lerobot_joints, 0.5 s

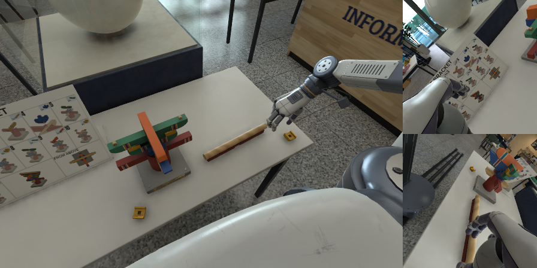R joints 76 88 -107 84 136 -63 -108, 373 -504 863, 1 0 -100, 16 99 0, 52, tips 15 13 125, 24 80 126, 7 81 125, -10 40 66, -22 39 59. L joints 93 95 -92 130 -101 55 -161, 430 350 1044, 0 0 -100, -94 34 0, 96, tips 15 12 123, 21 -106 124, 4 -106 125, -13 -107 122, -28 -104 102. Torso joints 735. Base. Camera 113 -34 1436, 51 -27 -82, -47 -88 0
{"right_j1.pos": 76.2, "right_j2.pos": 88.1, "right_j3.pos": -107.4, "right_j4.pos": 83.7, "right_j5.pos": 135.5, "right_j6.pos": -63.1, "right_j7.pos": -107.8, "right_grip.pos": 54, "right_thumb_x.pos": 14.6, "right_thumb_y.pos": 13.4, "right_thumb_z.pos": 124.5, "right_index_x.pos": 23.7, "right_index_y.pos": 80.0, "right_index_z.pos": 125.5, "right_middle_x.pos": 6.7, "right_middle_y.pos": 80.8, "right_middle_z.pos": 125.3, "right_ring_x.pos": -9.8, "right_ring_y.pos": 40.4, "right_ring_z.pos": 66.2, "right_little_x.pos": -21.6, "right_little_y.pos": 38.9, "right_little_z.pos": 59.3, "left_j1.pos": 93.4, "left_j2.pos": 94.6, "left_j3.pos": -92.4, "left_j4.pos": 129.5, "left_j5.pos": -100.8, "left_j6.pos": 55.3, "left_j7.pos": -161.4, "left_grip.pos": 100, "left_thumb_x.pos": 15.1, "left_thumb_y.pos": 12.0, "left_thumb_z.pos": 123.1, "left_index_x.pos": 21.1, "left_index_y.pos": -105.7, "left_index_z.pos": 124.2, "left_middle_x.pos": 4.0, "left_middle_y.pos": -106.2, "left_middle_z.pos": 125.3, "left_ring_x.pos": -12.5, "left_ring_y.pos": -106.9, "left_ring_z.pos": 121.5, "left_little_x.pos": -28.2, "left_little_y.pos": -104.4, "left_little_z.pos": 102.2, "t1.pos": 734.7, "forward.pos": 0.0, "left.pos": 0.0, "turn_left.pos": 0.0}

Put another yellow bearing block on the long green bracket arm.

{"right_j1.pos": 74.1, "right_j2.pos": 86.2, "right_j3.pos": -108.1, "right_j4.pos": 77.7, "right_j5.pos": 138.5, "right_j6.pos": -65.1, "right_j7.pos": -114.2, "right_grip.pos": 54, "right_thumb_x.pos": 14.7, "right_thumb_y.pos": 13.2, "right_thumb_z.pos": 124.5, "right_index_x.pos": 23.7, "right_index_y.pos": 80.7, "right_index_z.pos": 125.4, "right_middle_x.pos": 6.7, "right_middle_y.pos": 80.8, "right_middle_z.pos": 125.2, "right_ring_x.pos": -9.8, "right_ring_y.pos": 40.5, "right_ring_z.pos": 66.3, "right_little_x.pos": -21.4, "right_little_y.pos": 38.8, "right_little_z.pos": 59.3, "left_j1.pos": 93.4, "left_j2.pos": 94.5, "left_j3.pos": -92.4, "left_j4.pos": 129.5, "left_j5.pos": -100.9, "left_j6.pos": 55.4, "left_j7.pos": -161.3, "left_grip.pos": 100, "left_thumb_x.pos": 15.0, "left_thumb_y.pos": 12.0, "left_thumb_z.pos": 123.1, "left_index_x.pos": 21.1, "left_index_y.pos": -105.6, "left_index_z.pos": 124.2, "left_middle_x.pos": 3.9, "left_middle_y.pos": -106.2, "left_middle_z.pos": 125.3, "left_ring_x.pos": -12.6, "left_ring_y.pos": -106.9, "left_ring_z.pos": 121.5, "left_little_x.pos": -28.2, "left_little_y.pos": -104.4, "left_little_z.pos": 102.2, "t1.pos": 734.7, "forward.pos": 0.0, "left.pos": 0.0, "turn_left.pos": 0.0}
